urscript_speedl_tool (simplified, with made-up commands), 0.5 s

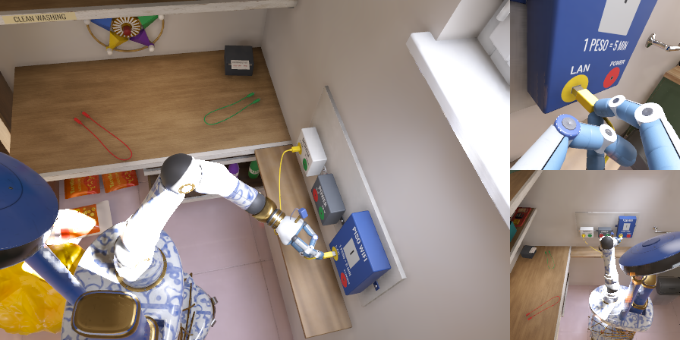R 327 1162 425, 82 12 -56, -58 23 -78, 17, tips 0 29 102, 5 5 142, -11 7 145. Base. Camera 2236, 10 85 51, 99 -11 0

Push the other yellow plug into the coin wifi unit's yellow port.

speedl(in_tool([-0.002, -0.014, 0.010, 0.00, 0.00, 0.00]), a=5)
rq_move(249)
set_thumb([0.000, 0.000, 0.000])
set_index([0.000, -0.002, 0.000])
set_middle([0.000, 0.000, 0.000])
set_base([0.000, 0.000, 0.000])
